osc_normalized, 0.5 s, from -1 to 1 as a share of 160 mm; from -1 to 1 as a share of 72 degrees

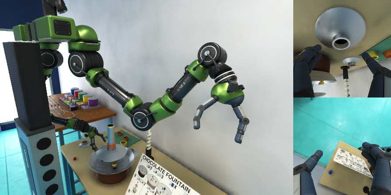R 138 -827 593, -52 -4 -85, -38 91 19, 97, tips 0 -58 146, 12 56 147, -12 56 147. L 303 71 81, 26 -43 -87, 92 38 9, 100, tips 0 59 146, 12 -58 147, -12 -58 147. Base. Camera -315 -952 810, 72 63 -28, 66 -75 2

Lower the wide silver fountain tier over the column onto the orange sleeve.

[0.000, 0.000, 0.000, 0.000, 0.000, 0.000, -0.54, 0.000, 0.000, 0.000, 0.000, 0.000, 0.000, 0.000, 0.000, 0.000, -0.004, -0.004, -0.241, 0.000, 0.000, 0.000, -0.58, 0.000, 0.000, 0.000, 0.000, 0.000, 0.000, 0.000, 0.000, 0.000, 0.000, 0.000, 0.000]
